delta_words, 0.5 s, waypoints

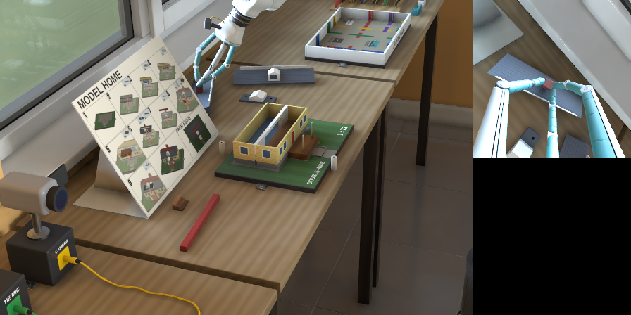R -138 878 2041, -55 84 2, 3 0 100, 9, tips 0 -24 198, 3 3 199, -4 3 199. Base. Camera 1750, -2 48 87, 100 4 0

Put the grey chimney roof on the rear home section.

R right 71 up 41 away 1 tipaway 0 open 23t500527490i468480481m531481481 B500500500
